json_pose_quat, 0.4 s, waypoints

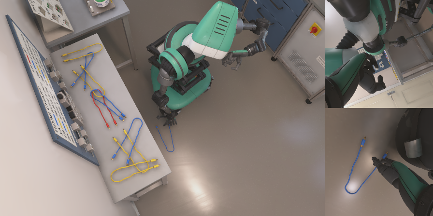R 275 -319 95, 68 -34 -65, -55 35 -76, 26, tips 68 88 86, 31 125 113, 6 133 120, -20 125 114, -43 101 103. L 387 18 908, 35 -89 -30, 93 37 -1, 14, tips 18 -26 106, 17 -68 108, 6 -43 74, -10 -40 66, -21 -39 60. Base. Camera 736 -741 2209, -29 22 -93, 64 77 -2
{"right": {"position": [0.275, -0.319, 0.095], "rotation": [0.230, -0.452, 0.789, -0.347], "gripper": 0.026, "thumb": [0.068, 0.088, 0.086], "index": [0.031, 0.125, 0.113], "middle": [0.006, 0.133, 0.120], "ring": [-0.020, 0.125, 0.114], "little": [-0.043, 0.101, 0.103]}, "left": {"position": [0.387, 0.018, 0.908], "rotation": [0.489, 0.451, 0.668, -0.334], "gripper": 0.014, "thumb": [0.018, -0.026, 0.106], "index": [0.017, -0.068, 0.108], "middle": [0.006, -0.043, 0.074], "ring": [-0.010, -0.040, 0.066], "little": [-0.021, -0.039, 0.060]}, "base": [0.000, 0.000, 0.000]}

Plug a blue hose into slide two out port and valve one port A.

{"right": {"position": [0.276, -0.319, 0.096], "rotation": [0.231, -0.451, 0.788, -0.348], "index": [0.032, 0.125, 0.113], "little": [-0.044, 0.104, 0.100]}, "left": {"position": [0.385, 0.018, 0.909], "rotation": [0.490, 0.451, 0.668, -0.333], "little": [-0.021, -0.039, 0.059]}, "base": [-0.015, -0.004, 0.000]}
